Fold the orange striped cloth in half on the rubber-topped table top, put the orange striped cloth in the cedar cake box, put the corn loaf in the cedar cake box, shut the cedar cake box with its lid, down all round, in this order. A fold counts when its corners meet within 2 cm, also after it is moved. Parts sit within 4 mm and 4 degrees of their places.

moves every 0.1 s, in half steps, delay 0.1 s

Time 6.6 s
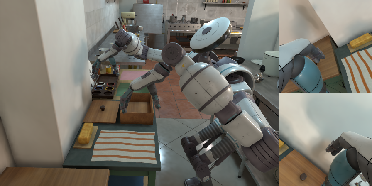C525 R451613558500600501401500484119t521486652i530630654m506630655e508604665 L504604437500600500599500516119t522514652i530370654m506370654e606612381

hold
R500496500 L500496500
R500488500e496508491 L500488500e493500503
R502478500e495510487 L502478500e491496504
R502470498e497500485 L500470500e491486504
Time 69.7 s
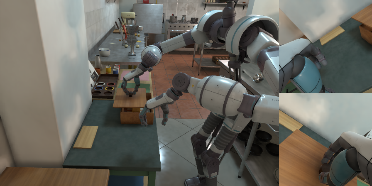C525 R493642554499600499400499501023t521538653i530581654m506582654e539599668 L522641464500600500600500499070t521487654i530397655m506397655e637583388

R551516498
R525524499
R508520500
R500506500500500498500
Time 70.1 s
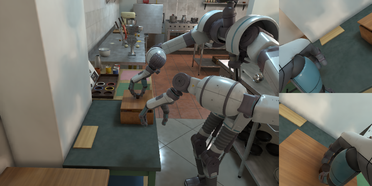C525 R502646554500600500400500501023t522538653i530581654m506582654e542603670 L522641464500600500600500499070t521487654i530397655m506397655e637583388

hold
hold
R502502500504500503500
R500508502505500505500
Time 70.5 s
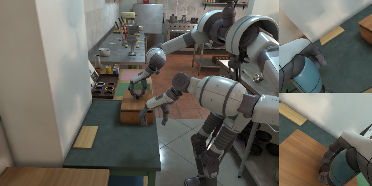C525 R502647554500600500400500502023t522538653i530581654m506582654e542603670 L522641464500600500600500499070t521487654i530397655m506397655e636584388

R500512502
R500512502
R502512502
R502510500
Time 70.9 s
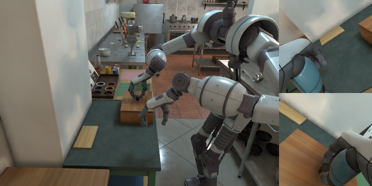C525 R502649555498600502400498502023t522538653i530581654m506582654e542604669 L522641464500600500600500499070t521487654i530397655m506397655e636584388

R502506500
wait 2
R500502500t501508498i499495499m500497499
Rt501500500i500499500m500499500
Rt500499500i500501500m500501500
hold
Rt500499500i500501500m500502500
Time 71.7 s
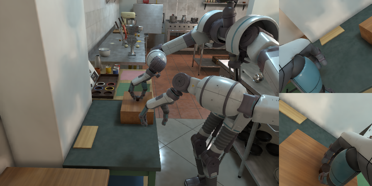C525 R502651555498600502400498501026t522536653i530582655m505583655e543605669 L522641464500600500600500499070t521487654i530397655m506397655e637584388

Ri500501500
Rt500495500i500505500m500505500
Rt500489500i500510500m500508500
Rt500487500i500512500m500510500
Rt500489500i500510500m500509500
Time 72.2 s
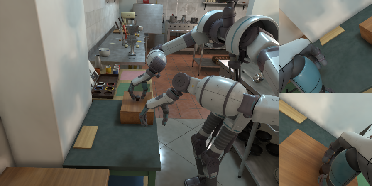C525 R502651555498600502400498502041t522528653i530589655m505589655e543605669 L522641464500600500600500499070t521487654i530397655m506397655e637584388

Ri499504500m500505500
hold
hold
hold
R500490500
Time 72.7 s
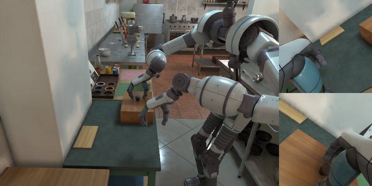C525 R502651555498600502400498502055t521520653i529596655m505596655e543605669 L522641464500600500600500499070t521487654i530397655m506397655e637584388

R500470500
R502452500e484478497
R507442504e484474501
R516432509e487472504
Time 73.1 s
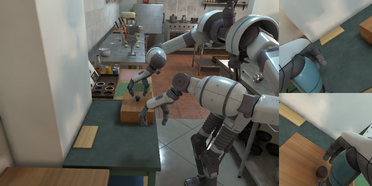C525 R502644555498600502400498502055t521520653i529595655m505596655e541603669 L522641464500600500600500499070t521487654i530397655m506397655e637584388

R531422517e490470508
R540412522e490466510
R544412525e490466510
R538424522e488470508
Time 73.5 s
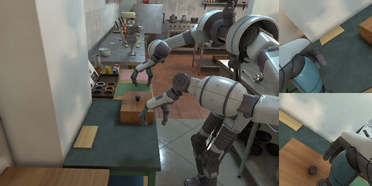C525 R509627559498600502400498502055t521520653i529595655m505596655e539596671 L522641464500600500600500499070t521487654i530397655m506397655e637583388

R529442516e492478500
R516464509e492486498
Re496492497
hold
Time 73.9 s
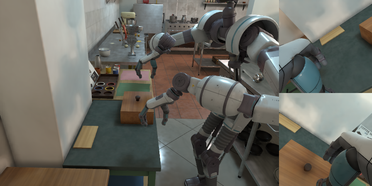C525 R515616562498600502400498501055t521520653i529595655m505596655e537591673 L522641464500600500600500499070t521487654i530397655m506397655e637583388

R500500500
hold
hold
hold
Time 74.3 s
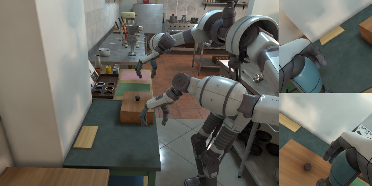C525 R515616562498600502400498501055t521520653i529595655m505596655e537591673 L522641464500600500600500499070t521487654i530397655m506397655e637584388

hold
hold
hold
hold
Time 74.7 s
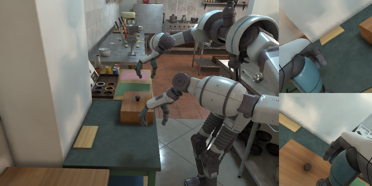C525 R515616562498600502400498501055t521520653i529595655m505596655e537591673 L522641464500600500600500499070t521487654i530397655m506397655e637583388

done
